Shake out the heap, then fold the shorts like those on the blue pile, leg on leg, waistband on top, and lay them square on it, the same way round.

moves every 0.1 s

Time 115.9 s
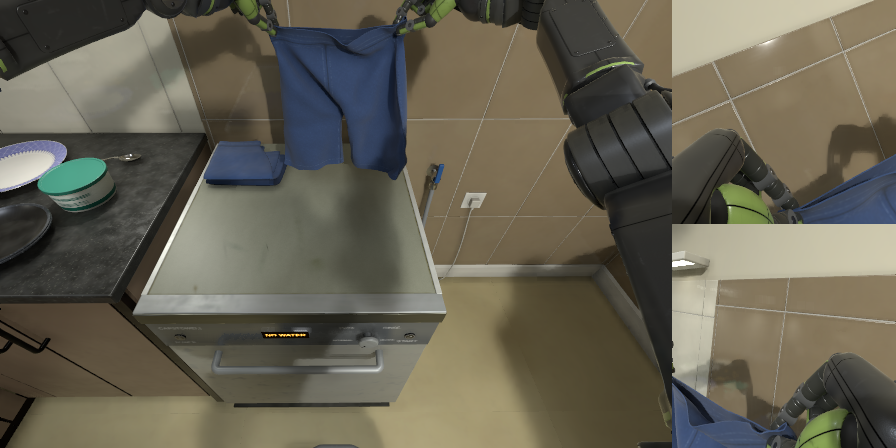C546 R527536406425563519470442576000t514538623i517552624m507545563r490543556l478542551e568542307 L469536405541577550487559420000t515462625i517450625m506455563r490457556l478458551e409525296 E500546

hold
hold
hold
hold
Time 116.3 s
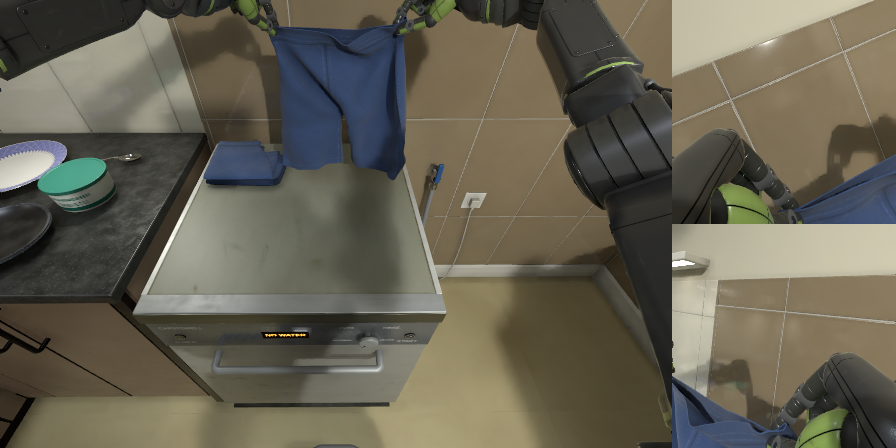C546 R527536406425563519470442576000t514538623i517552624m507545563r490543556l478542551e568542307 L469536405541577550487559420000t515462625i517450625m506455563r490457556l478458551e409525296 E500546

hold
hold
hold
hold
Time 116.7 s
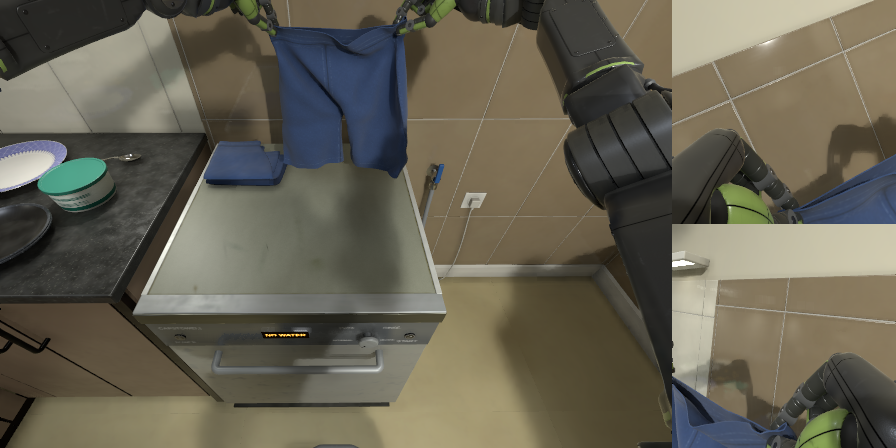C546 R527536406425563519470442576000t514538623i517552624m507545563r490543556l478542551e568542307 L469536405541577550487559420000t515462625i517450625m506455563r490457556l478458551e409525296 E500546

hold
hold
hold
hold
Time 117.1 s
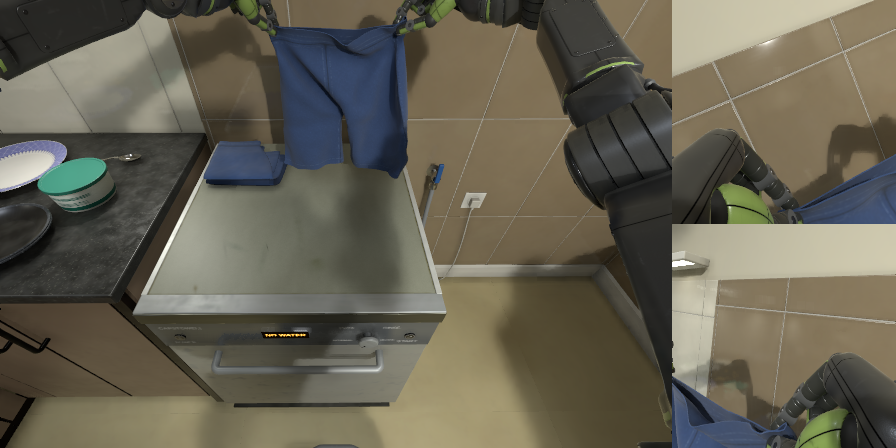C546 R527536406425563519470442576000t514538623i517552624m507545563r490543556l478542551e568542307 L469536405541577550487559420000t515462625i517450625m506455563r490457556l478458551e409525296 E500546

hold
hold
hold
hold
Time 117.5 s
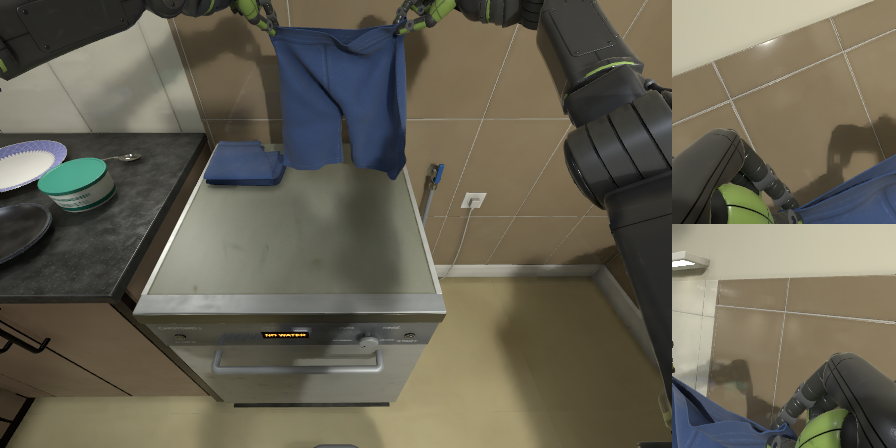C546 R527536406425563519470442576000t514538623i517552624m507545563r490543556l478542551e568542307 L469536405541577550487559420000t515462625i517450625m506455563r490457556l478458551e409525296 E500546

hold
hold
hold
hold
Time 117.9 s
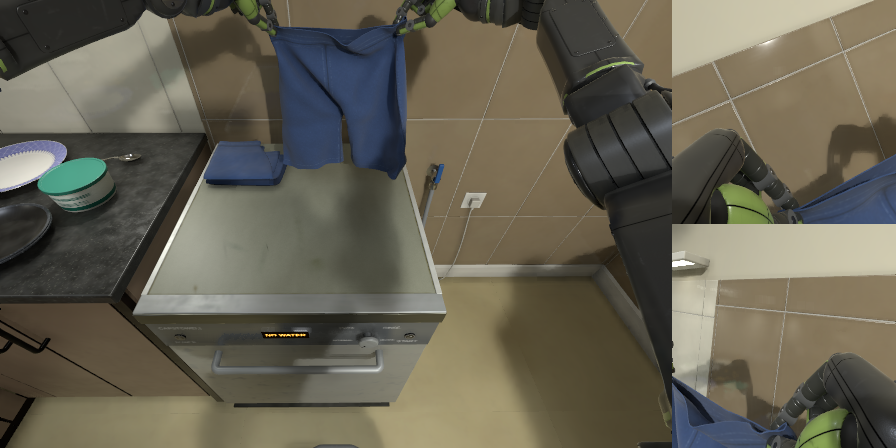C546 R527536406425563519470442576000t514538623i517552624m507545563r490543556l478542551e568542307 L469536405541577550487559420000t515462625i517450625m506455563r490457556l478458551e409525296 E500546

hold
hold
hold
hold
hold
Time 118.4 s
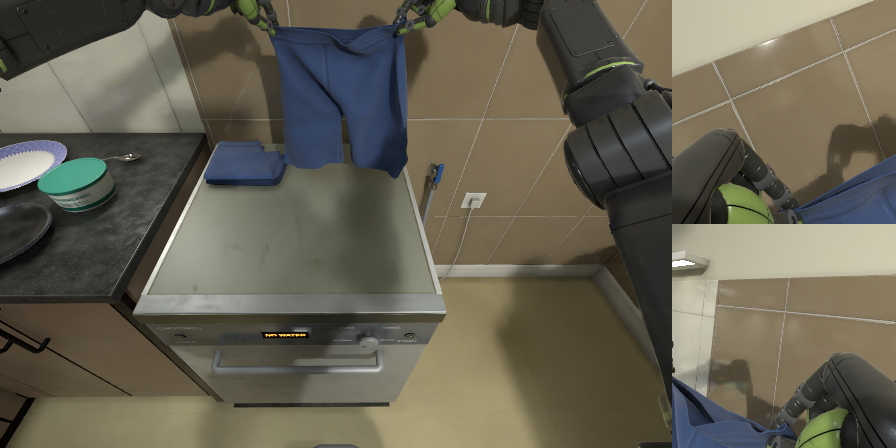C546 R527536406425563519470442576000t514538623i517552624m507545563r490543556l478542551e568542307 L469536405541577550487559420000t515462625i517450625m506455563r490457556l478458551e409525296 E500546

hold
hold
hold
hold
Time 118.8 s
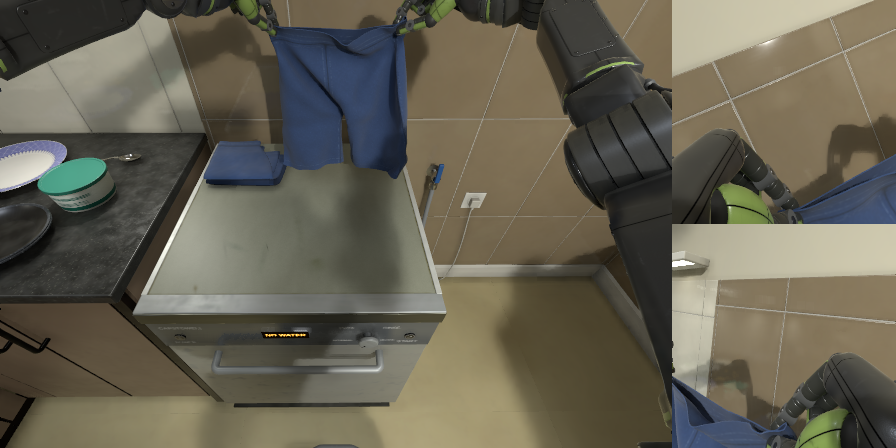C546 R527536406425563519470442576000t514538623i517552624m507545563r490543556l478542551e568542307 L469536405541577550487559420000t515462625i517450625m506455563r490457556l478458551e409525296 E500546

hold
hold
hold
hold
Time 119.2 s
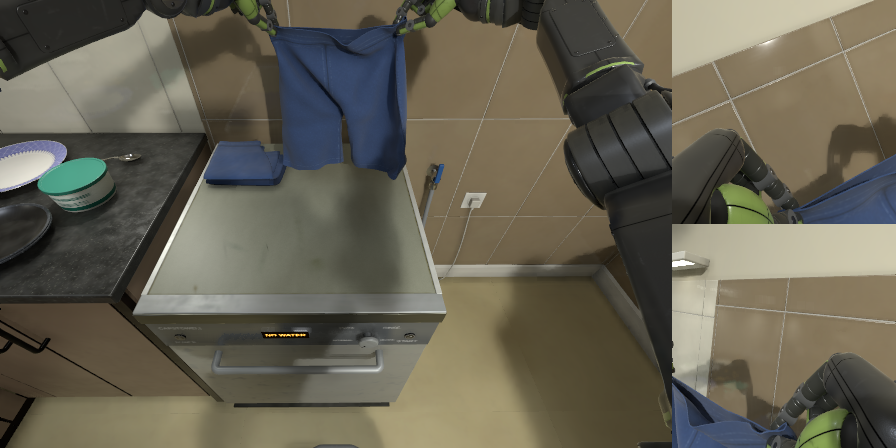C546 R527536406425563519470442576000t514538623i517552624m507545563r490543556l478542551e568542307 L469536405541577550487559420000t515462625i517450625m506455563r490457556l478458551e409525296 E500546

hold
hold
hold
hold
